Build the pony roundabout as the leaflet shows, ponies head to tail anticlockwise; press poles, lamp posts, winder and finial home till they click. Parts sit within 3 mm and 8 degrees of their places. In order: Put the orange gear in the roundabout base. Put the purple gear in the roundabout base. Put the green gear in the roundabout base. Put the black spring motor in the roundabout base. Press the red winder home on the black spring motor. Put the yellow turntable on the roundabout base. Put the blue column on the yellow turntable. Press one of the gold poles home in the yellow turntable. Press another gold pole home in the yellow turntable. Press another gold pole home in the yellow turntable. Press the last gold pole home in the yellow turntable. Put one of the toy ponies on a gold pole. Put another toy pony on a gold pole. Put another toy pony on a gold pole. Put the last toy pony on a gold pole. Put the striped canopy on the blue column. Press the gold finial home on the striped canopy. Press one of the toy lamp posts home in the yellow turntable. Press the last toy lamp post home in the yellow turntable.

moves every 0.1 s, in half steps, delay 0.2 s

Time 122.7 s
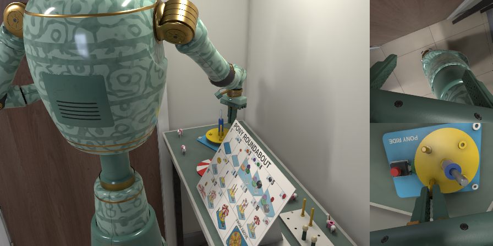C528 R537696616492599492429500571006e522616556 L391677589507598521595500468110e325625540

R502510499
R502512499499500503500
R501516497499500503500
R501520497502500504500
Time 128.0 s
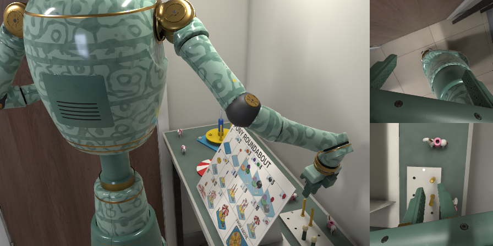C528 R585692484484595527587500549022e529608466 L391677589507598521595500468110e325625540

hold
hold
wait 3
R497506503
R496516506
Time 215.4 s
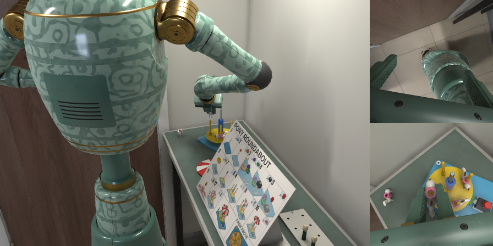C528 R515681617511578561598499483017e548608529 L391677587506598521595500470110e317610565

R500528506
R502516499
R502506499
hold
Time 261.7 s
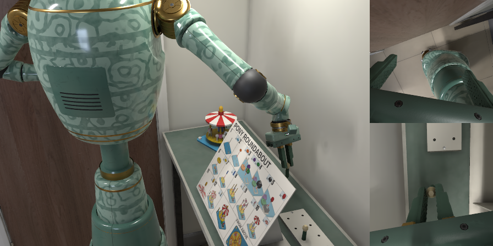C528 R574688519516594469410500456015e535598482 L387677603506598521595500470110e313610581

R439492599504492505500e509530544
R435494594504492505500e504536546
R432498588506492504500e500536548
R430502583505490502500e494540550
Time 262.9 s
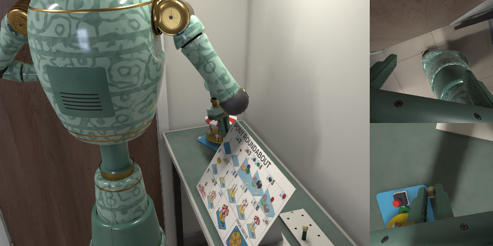C528 R525690577517596479424499434015e528624516 L387677603506598521595500470110e313610581

R410526569500482500500
R416524573500480500500
R435520583500478500500
R455516592499478498500
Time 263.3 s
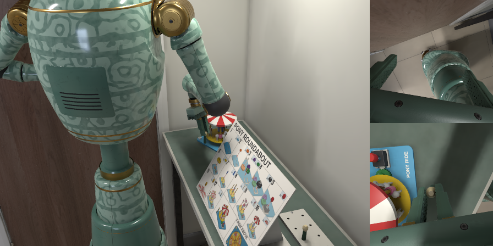C528 R505695593520596482435500424015e516632531 L387677603506598521595500470110e313610581

R489510595498482496500
R518504592498484496500
R527508567499490498500
R524516538499496498500
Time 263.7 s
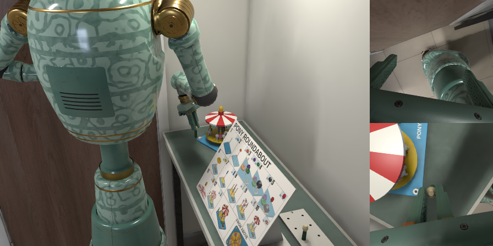C528 R498698613525595484447500415015e506632552 L387677603506598521595500470110e313610581

R515516515
R505512502
hold
R501502497
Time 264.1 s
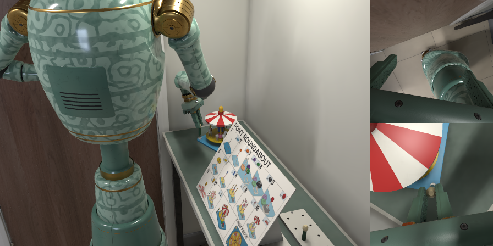C528 R502702621527595484450500413015e505628562 L387677603506598521595500470110e313610581

R502500499
hold
hold
R500502500
R500504500502498499500
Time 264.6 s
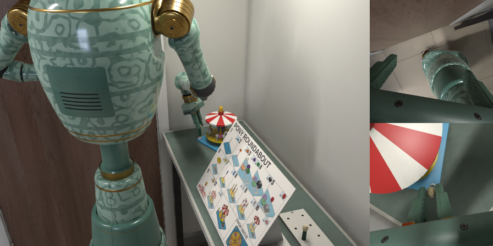C528 R503702620527595484450500413015e505628562 L387677603506598521595500470110e313610581

R502506499
R501508497500500500500
R500508500
R500506500
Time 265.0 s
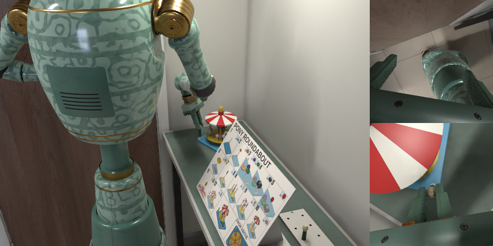C528 R503703620527595485451500413015e505628562 L387677603506598521595500470110e313610581

hold
hold
hold
R500502500
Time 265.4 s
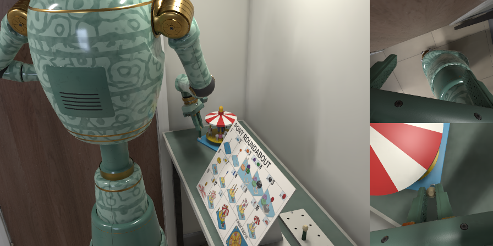C528 R503704620527595485451500413015e505628563 L387677603506598521595500470110e313610581

R500506500
R502510499
R502512499
R504516498
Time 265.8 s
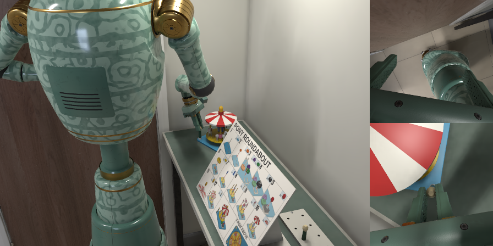C528 R503705620527595484451500413015e505628563 L387677603506598521595500470110e313610581

R503520497
R505524496
R505528496
R505530496
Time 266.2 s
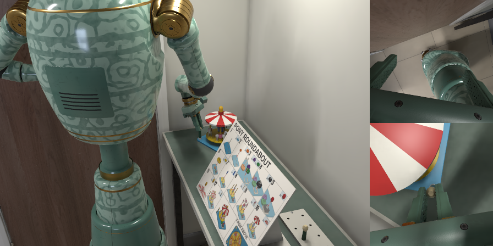C528 R503705621528595485451500413015e504627564 L387677603507598521595500470110e313610581

hold
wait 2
R503516497
R503510497
R501502497
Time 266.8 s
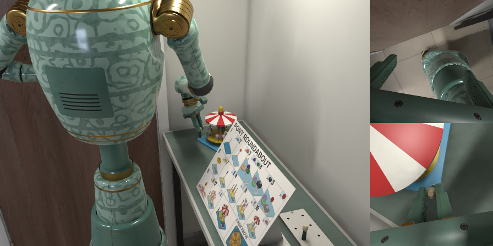C528 R503706621528595485451500413015e504627564 L387677603507598521595500470110e313610581

R501496497501500502510
R501494497501500502508
R499496498
hold
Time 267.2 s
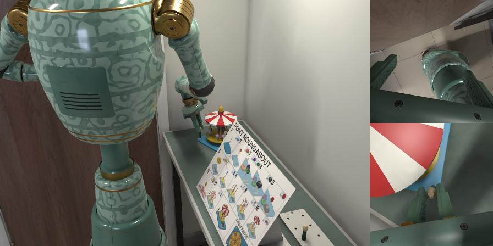C528 R503706621527595485451500413025e505628563 L387677603506598521595500470110e313610581

hold
hold
hold
hold
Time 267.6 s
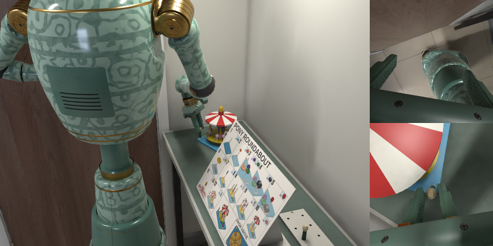C528 R503705620527595485451500413023e505628563 L387677603506598521595500470110e313610581

R498494501
R496484502
R493464503
R490442506
R496422512
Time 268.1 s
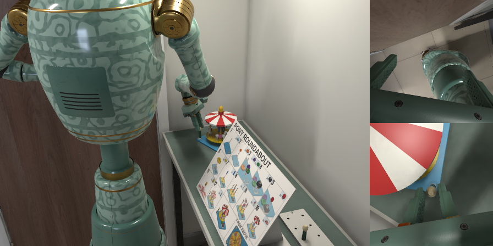C528 R502704621527595485451500413023e505628562 L387677603506598521595500470110e313610581

R510410513497498499500
R535406512497494499500
R559406506499492498500
R577416492
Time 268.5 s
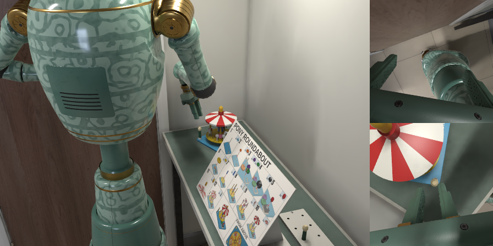C528 R502688623527595485451500413023e506628561 L387677603506598521595500470110e313610581

R588432477501498502503e542496476
R592454456502500504500e555496456
R592476439502502506500
R588494425503506507500
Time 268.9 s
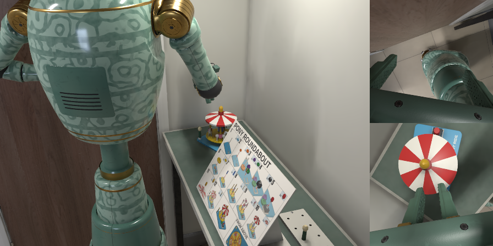C528 R517670621527595487455501411024e513627557 L387677603506598521595500470110e313610581

R582508415504508509500
R578518410504512509500e546488406
R572524408503514507503e532486405
R567528405502514506500e524482406
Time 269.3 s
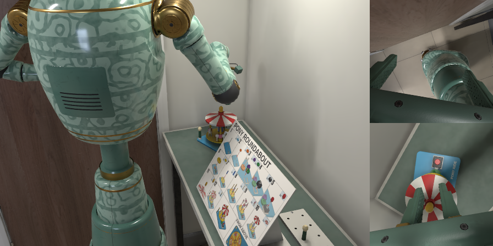C528 R537668605521597489451501413026e526626540 L387677603506598521595500470110e313610581

R562530403502516506500e516480407
R559532400502518504500e507482411
R556532399501520502500e498482416
R553532396501522502500e490482424
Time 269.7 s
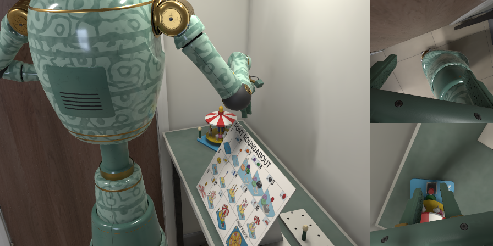C528 R552674585514598490442500419029e531622519 L387677603506598521595500470110e313610581

R550534395501522502503
R546534395500524500500
R543532394499526498504
R542530392499526498500e477488449
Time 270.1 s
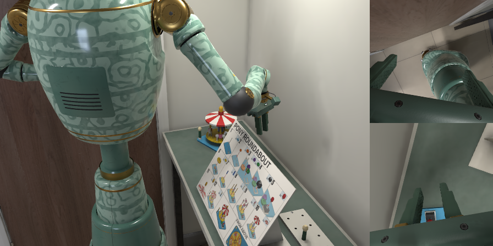C528 R563681562511599489430500429029e530618502 L387677603506598521595500470110e313610581

R540528391497526499505e476492458
R535528391497528497500
R533528389497528497500
R530526388497530499500
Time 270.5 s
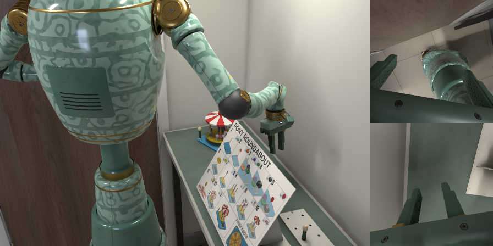C528 R573688538509599486417500445034e525615490 L387677603506598521595500470110e313610581

R526522390497532499500
R520518390497532499503
R515516388497534499500
R510510388499536498500e484494483
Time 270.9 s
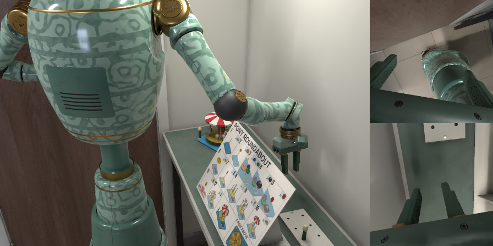C528 R579694513506598483406499465034e522612484 L387677603506598521595500470110e313610581

R505506390500536500500
R497500391502538499500
R491494393502538499500
R485490400502538499500
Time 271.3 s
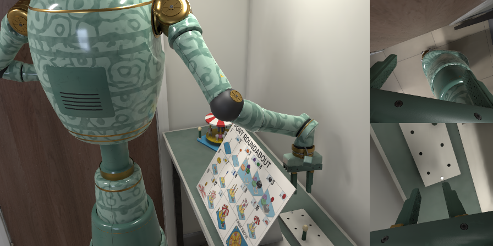C528 R581697488501598481400499492037e519610480 L387677603506598521595500470110e313610581

R483488410502534499500
R487492436502524499500
R493494466502514499500
R497496486
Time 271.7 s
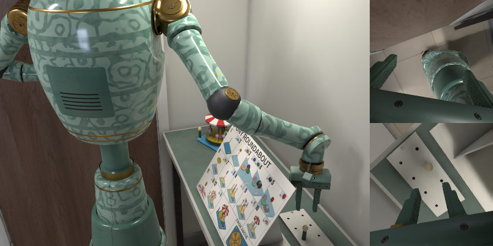C528 R579695466496599484402499520037e517607475 L387677603506598521595500470110e313610581

hold
hold
hold
hold
R501500502
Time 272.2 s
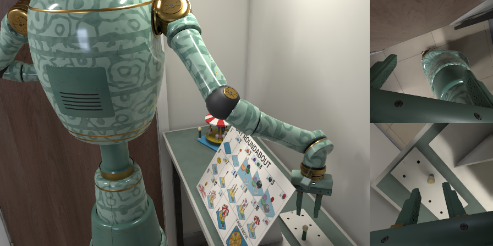C528 R577694461496599485403500526037e516606474 L387677603506598521595500470110e313610581

hold
R501500502
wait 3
R499508498500500500497
R498518496
R500530494497500499500
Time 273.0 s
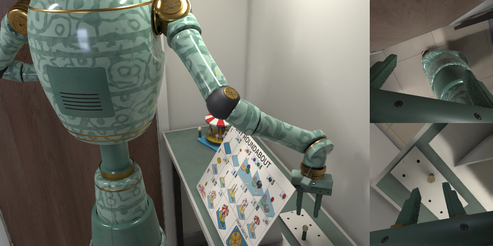C528 R578694462496599485403500526037e516606474 L387677603506598521595500470110e313610581

R499542492
R497542493
R498536494500500500492
R500522496
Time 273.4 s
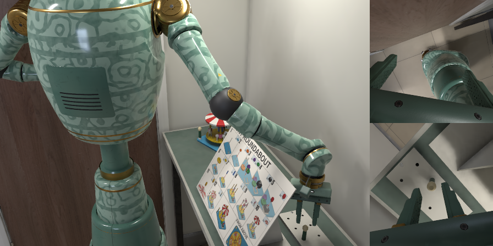C528 R577702460496599484403500526034e519609478 L387677603506598521595500470110e313610581

R500510500
R500504500
hold
hold
